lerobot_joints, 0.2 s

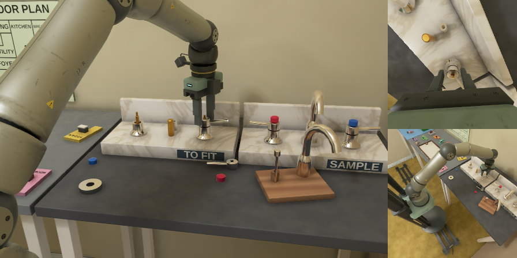R joints 12 47 -6 67 5 66 -79, 667 -170 97, 0 0 -100, 88 -48 0, 41. Torso joints 474. Base. Camera -247 -346 460, 90 20 -39, 21 -98 -3
{"j1.pos": 12.1, "j2.pos": 47.4, "j3.pos": -5.7, "j4.pos": 67.0, "j5.pos": 4.7, "j6.pos": 65.6, "j7.pos": -79.4, "grip.pos": 38, "t1.pos": 474.1, "forward.pos": 0.0, "left.pos": 0.0, "turn_left.pos": 0.0}

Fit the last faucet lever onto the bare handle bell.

{"j1.pos": 12.9, "j2.pos": 45.3, "j3.pos": -5.0, "j4.pos": 66.6, "j5.pos": 3.9, "j6.pos": 68.0, "j7.pos": -82.4, "grip.pos": 38, "t1.pos": 474.2, "forward.pos": 0.0, "left.pos": 0.1, "turn_left.pos": 0.0}
